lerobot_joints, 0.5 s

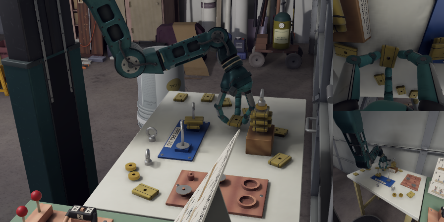R joints -37 12 94 -31 -80 -130, 441 204 44, 1 0 -100, -97 25 -1, 46, tips 0 -30 153, 29 17 152, -27 15 152. Torso joints 729. Base. Camera 904 -974 647, -47 78 -42, 87 50 -5
{"j1.pos": -37.3, "j2.pos": 11.7, "j3.pos": 94.1, "j4.pos": -31.2, "j5.pos": -79.6, "j6.pos": -129.9, "grip.pos": 31, "thumb_x.pos": 0.0, "thumb_y.pos": -29.9, "thumb_z.pos": 152.6, "index_x.pos": 28.9, "index_y.pos": 16.7, "index_z.pos": 152.0, "middle_x.pos": -26.6, "middle_y.pos": 15.4, "middle_z.pos": 152.1, "t1.pos": 729.0, "forward.pos": 0.0, "left.pos": 0.0, "turn_left.pos": 0.0}

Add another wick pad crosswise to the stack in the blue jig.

{"j1.pos": -40.5, "j2.pos": -1.2, "j3.pos": 128.3, "j4.pos": -26.3, "j5.pos": -94.7, "j6.pos": -147.2, "grip.pos": 30, "thumb_x.pos": 0.0, "thumb_y.pos": -28.0, "thumb_z.pos": 151.7, "index_x.pos": 27.4, "index_y.pos": 16.0, "index_z.pos": 151.6, "middle_x.pos": -25.8, "middle_y.pos": 15.5, "middle_z.pos": 152.0, "t1.pos": 729.0, "forward.pos": 0.0, "left.pos": 0.0, "turn_left.pos": 0.0}
